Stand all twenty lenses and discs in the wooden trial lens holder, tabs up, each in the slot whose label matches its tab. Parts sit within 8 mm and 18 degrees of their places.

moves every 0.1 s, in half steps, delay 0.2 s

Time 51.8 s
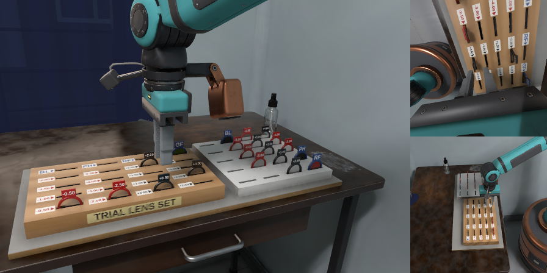C521 R489559380499600499459500591022

R626500574
R626500574
R622502573
R611504565
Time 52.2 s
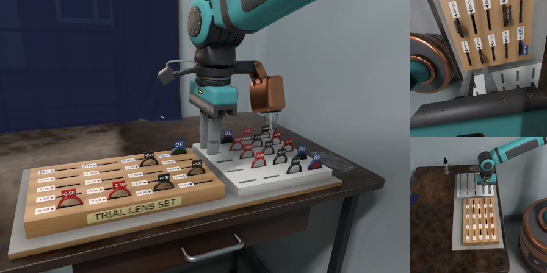C521 R512559394499600499459500591022

R597508557
R577514544
R557516534
R536516520
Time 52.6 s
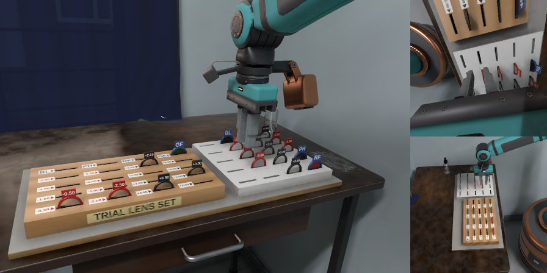C521 R530560404499600499459500591022

R517512509
hold
hold
hold
